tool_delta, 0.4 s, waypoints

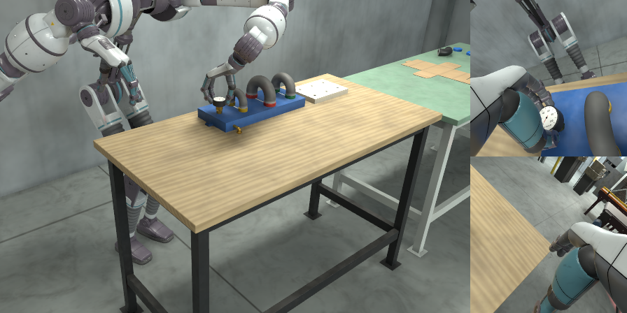R -334 510 1312, 0 100 0, 84 0 -54, 119, tips 21 -14 152, 30 130 154, 6 130 155. L -44 691 1728, -1 100 -3, 93 0 -37, 43, tips 20 -26 153, 34 -89 154, 9 -90 154. Base. Camera 1640, 1 48 88, 100 -2 0

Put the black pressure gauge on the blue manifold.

R501500499500500500500t500500500 L502500500501502595485t506477495i499512498m499511497 B500500500
